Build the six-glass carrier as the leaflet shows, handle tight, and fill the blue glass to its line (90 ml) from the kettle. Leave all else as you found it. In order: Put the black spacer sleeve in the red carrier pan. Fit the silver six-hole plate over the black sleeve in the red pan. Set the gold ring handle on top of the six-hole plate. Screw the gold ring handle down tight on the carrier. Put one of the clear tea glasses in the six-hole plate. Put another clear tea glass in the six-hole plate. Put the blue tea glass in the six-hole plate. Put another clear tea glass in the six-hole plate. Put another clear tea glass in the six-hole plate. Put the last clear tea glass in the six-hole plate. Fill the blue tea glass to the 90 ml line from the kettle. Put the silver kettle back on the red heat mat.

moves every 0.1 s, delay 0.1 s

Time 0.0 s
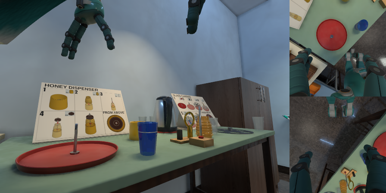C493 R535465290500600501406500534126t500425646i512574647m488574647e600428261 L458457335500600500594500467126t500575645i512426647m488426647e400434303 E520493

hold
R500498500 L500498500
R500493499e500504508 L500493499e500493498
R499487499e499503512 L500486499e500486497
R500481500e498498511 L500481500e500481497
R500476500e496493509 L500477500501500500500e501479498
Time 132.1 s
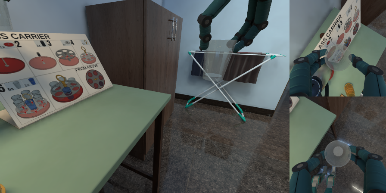C524 R540503326494591540599500514053t500464645i512535647m488534646e613463278 L400475344498591541600500506052t500537646i512467647m488467647e379429250 E498524

B499501502
B498502508
B497503515
B496504522
B494506529
B492507536
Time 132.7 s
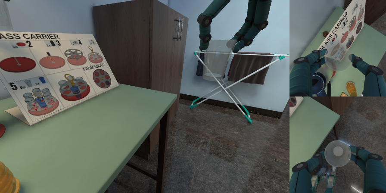C524 R540503326494591540599500514053t500464645i512535647m488534646e612463278 L400475345498591541600500506052t500537646i512467647m488467647e379429250 E498524

B491508542
B489510548
B488511553
B487512559
R500499499 B486512564
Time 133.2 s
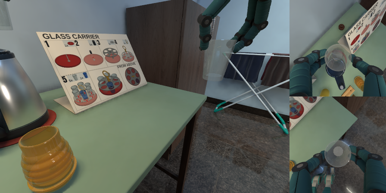C524 R540503326494591540599500514053t500464645i512535647m488534646e612463278 L400475345498591541600500506052t500537646i512467647m488467647e379429250 E498524

B485513568
B484514572
B483515576
B482515578
B482516580
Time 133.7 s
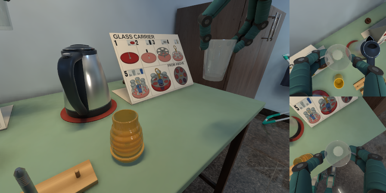C524 R540503326494592540599500514053t500464645i512535647m488534646e612463278 L400475345498591541600500505052t500537646i512467647m488467647e379429250 E498524

B482516582
B481516584
B481516584
B481516583
B481516582
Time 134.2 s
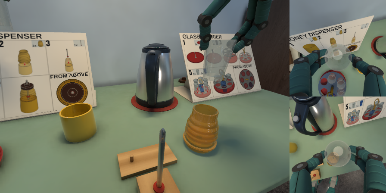C524 R540503326494592540599500514053t500464645i512535647m488534646e613463278 L400475345498591541600500505052t500537646i512467647m488467647e379429250 E498524

B482515581
B483515579
L501499500 B483515577
B483514573
B484513569
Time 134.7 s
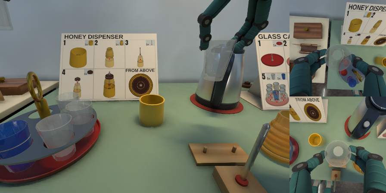C524 R540503326494592540599500514053t500464645i512535647m488534646e610463280 L400475345498591541600500505052t500537646i512467647m488467647e377429246 E498524

B486513565
B487512561
B488511556
B489510550
B490509544
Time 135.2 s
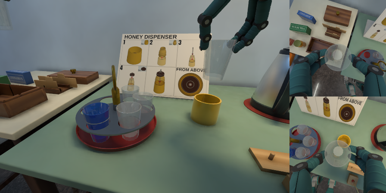C524 R540503326494592540599500514053t500464645i512535647m488534646e613463278 L400475345498591541600500505052t500537646i512467647m488467647e379429250 E498524

B492508538
B493506532
B495505525
B496504518
B498502510
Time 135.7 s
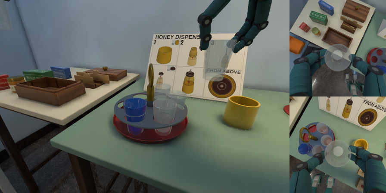C524 R540502326494591540599500514053t500464645i512535647m488534646e613463278 L400475345498591541600500505052t500537646i512467647m488467647e379429250 E498524

hold
hold
hold
hold
hold
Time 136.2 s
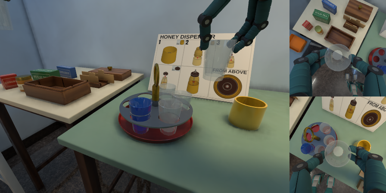C524 R540503326494591540599500514053t500464645i512535647m488534646e612463278 L400475345498591541600500505052t500537646i512467647m488467647e379429250 E498524

hold
hold
L515507502500507500500
L530515503500514500500
L538520504500517500500
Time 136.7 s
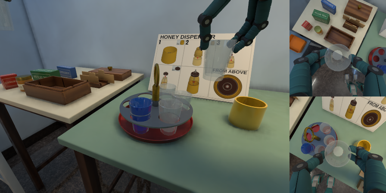C524 R540502326494591540599500514053t500464645i512535647m488534646e613463278 L405477345501591541600500498052t500537646i512467647m488467647e380430252 E498524

L541521505500518500500
L542521505500518500500
L541520504500518500500e511503516
L541521504500519499500e512504517
L541521505500519499500e514507520
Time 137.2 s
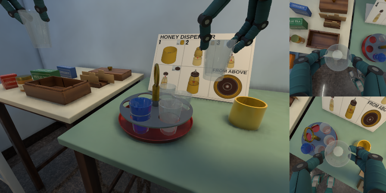C524 R540502326494591540599500514053t500464645i512535647m488534646e613463278 L425488348512591539595501469052t500537646i512467647m488467647e384432259 E498524

L540521505500518500500e515509521
L540520505501518500500e515510520
L541520505500519499500e518511520
L541522505500519500500
L541520505501518500500
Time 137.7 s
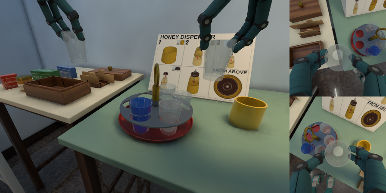C524 R540503326494591540599500514053t500464645i512535647m488534646e613463278 L447499351525592531578500437052t500537646i512467647m488467647e392437271 E498524

L541520505500518500500
L541520505500518499500
L541521505500518499500
L541521505500519500500
L542521505501519500500
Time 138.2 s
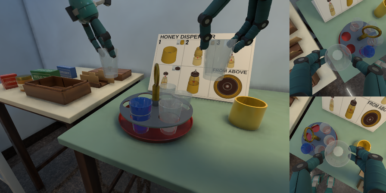C524 R540502326494591540599500514053t500464645i512535647m488534646e613463278 L470511354535591521552500414052t500537646i512467647m488467647e406447283 E498524

L541521505501518500500e538519517
L540520505500518500500
L538518505500517500500
L534517504500514500500
L520510503501508500500
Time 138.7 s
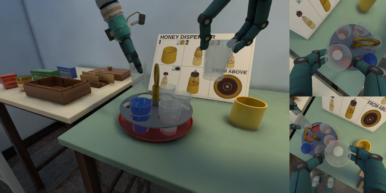C524 R540503326494591540599500514053t500464645i512535647m488534646e612463278 L494523357540592506516499401052t500537646i512467647m488467647e432461293 E498524

L506503501501503500500
hold
hold
L498507501
L497515502
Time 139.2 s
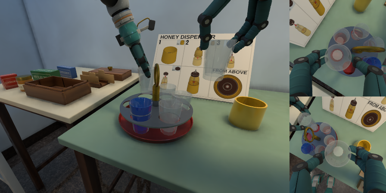C524 R540502326494591540599500514053t500464645i512535647m488534646e613463278 L498525358540591505511500401052t500537646i512467647m488467647e434463293 E498524

L498521502
L499522501
L500522500
L500519500
L500516500
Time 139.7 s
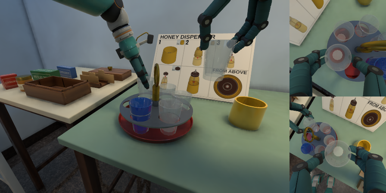C524 R540503326494591540599500514053t500464645i512535647m488534646e613463278 L497537358540592505511500401052t500537646i512467647m488467647e435470293 E498524

L500512500t500493499i500505499m500505499
Lt500498500i500502500m500502500
Lt500501500i500499500m500499500
L499501500t500502500i500498500m500498500
Lt500503500i500497500m500497500
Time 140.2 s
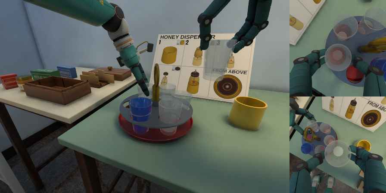C524 R540502326494591540599500514053t500464645i512535647m488534646e613463278 L497541358540591505511500401055t500538646i512466647m488466647e436472293 E498524

Lt500504500i500496500m500496500
Lt500505500i500494500m500493500
Lt500503500
Lt500501500
hold
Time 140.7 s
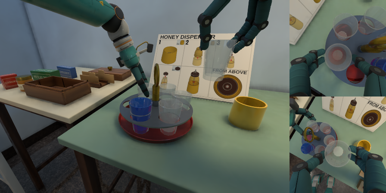C524 R540503326494591540599500514053t500464645i512535647m488534646e613463278 L497541358540592505511500401066t500543646i512460647m488459647e436472293 E498524

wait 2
R488490504 L500489500
R475480508 L497479500
R464475512 L485478500500496499500
R457476514500501500500 L471483498500493499500
R452481515 L460485498500491500500e461481494
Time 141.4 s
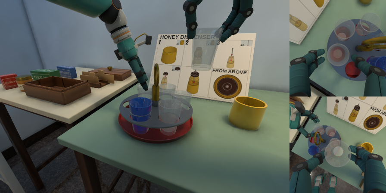C524 R528494330494592540599500514053t500464645i512535647m488534646e598460288 L492534358540591506515500401067t500543646i512459647m488459647e427466292 E498524

R450488516 L456486498499490500500
R450495516 L455487498499489500500
R450499516501501500500 L454488498500489500500
R451507515 L454487499500489500500
R455517514 L454487498500489500500
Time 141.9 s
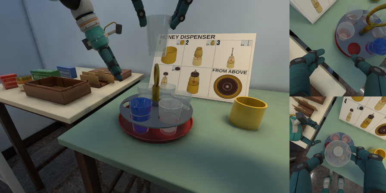C524 R504490337495592540599500512053t500464645i512535647m488534646e576457296 L471527357539591513533500405067t500543646i512459647m488459647e410459287 E498524

R467531511 L455488498500489500500
R481544507 L456488498499489500500e475488484
R492552503 L461489499499491500500
R498552501 L468490499500493500500
R500545499 L482495499500495500500
